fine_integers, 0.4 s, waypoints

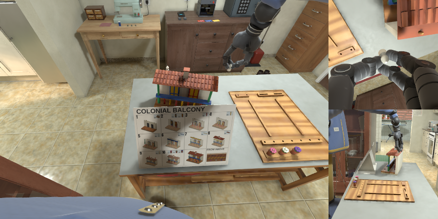R 881 -42 1058, 15 17 -97, -2 99 17, 0, tips 0 -11 175, 15 14 178, -15 0 174. Base. Camera 130 25 1481, 60 25 -76, 38 -93 0
88127,-4217,105836,-59,29823,2515,0,0,-1142,17522,1517,1394,17830,-1517,-30,17415,0,0,0

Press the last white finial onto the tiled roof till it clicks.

84818,3713,107351,-85,29848,2553,0,0,535,16715,1517,-806,16830,-1517,-675,17101,-2,-2,1
